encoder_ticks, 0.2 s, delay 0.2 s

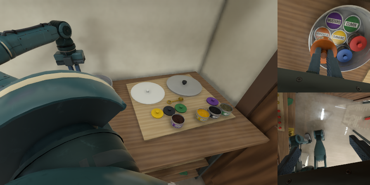R joints 103 62 -76 124 111 -107 66, 338 -238 251, 0 0 -100, 1 -100 0, 110. L joints 80 126 -81 93 96 -91 33, 122 669 149, -1 -1 -100, 92 -40 -1, 14. Torso joints 346. Base. Head 55 40. Camera 77 70 483, 43 63 -65, 82 -57 0
3225,2748,1183,3464,3306,827,2804,110,2960,3487,1123,3105,3140,1008,2424,14,346,0,0,2048,2678,2507

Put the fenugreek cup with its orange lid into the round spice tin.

3226,2748,1183,3464,3307,826,2804,110,2957,3487,1120,3092,3135,1011,2411,0,346,0,0,2048,2678,2507
